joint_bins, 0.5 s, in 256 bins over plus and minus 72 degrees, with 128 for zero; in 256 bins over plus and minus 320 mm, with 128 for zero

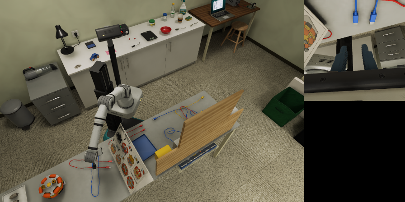R joints 83 49 68 -15 95 156, 72 -562 131, -32 47 -82, -82 -57 0, 28. Torso joints 420. Base. Camera 675 -973 1481, -21 59 -78, 95 33 -1

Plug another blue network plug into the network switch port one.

130 133 133 128 118 131 64 128 128 128 128
